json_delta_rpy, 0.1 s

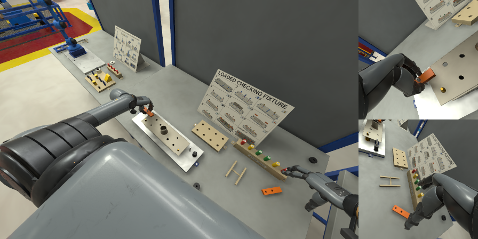R 390 -296 195, -1 0 -100, 74 67 -1, 96, tips 17 -13 122, 29 106 123, 6 107 125, -13 40 67. L 410 484 75, 0 0 -100, -98 19 0, 18, tips 17 -30 123, 25 -64 124, 6 -64 124, -14 -43 56. Base. Camera 108 39 729, 46 31 -83, 56 -83 0

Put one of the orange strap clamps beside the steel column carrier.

{"right": {"position": {"x": 1.5, "y": -0.4, "z": -11.0}, "grip": 0.98, "thumb": {"thumb_x": 0.1, "thumb_y": 5.7, "thumb_z": 1.9}, "index": {"index_x": -1.0, "index_y": -5.9, "index_z": 1.0}, "middle": {"middle_x": 0.0, "middle_y": -6.9, "middle_z": 0.0}}, "left": {"grip": 0.03, "thumb": {"thumb_x": -2.0, "thumb_y": 13.0, "thumb_z": 6.0}, "index": {"index_x": 1.0, "index_y": -6.0, "index_z": 2.0}, "middle": {"middle_x": 0.0, "middle_y": -6.0, "middle_z": 3.0}}}
